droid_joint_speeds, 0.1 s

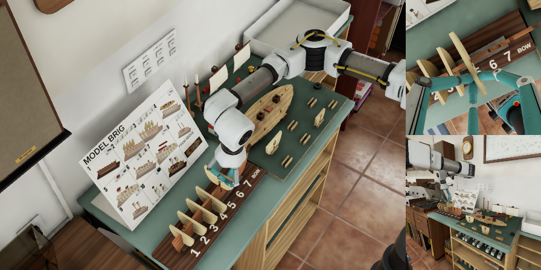R joints 83 28 -86 92 -107 93 48, 546 -59 985, 14 -11 -98, -96 -27 -10, 3, tips 0 -5 199, 11 7 200, -4 2 199. Torso joints 439. Base. Camera 291 669 2112, 26 -59 -76, -94 -34 -6

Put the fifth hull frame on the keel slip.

[-0.07, -0.01, -0.03, -0.02, -0.06, -0.06, 0.01, 0.96, 0.000, 0.000, 0.000, 0.000, 0.000, 0.000, 0.000, 0.000, 0.000, 0.000, 0.000, 0.000, 0.00]
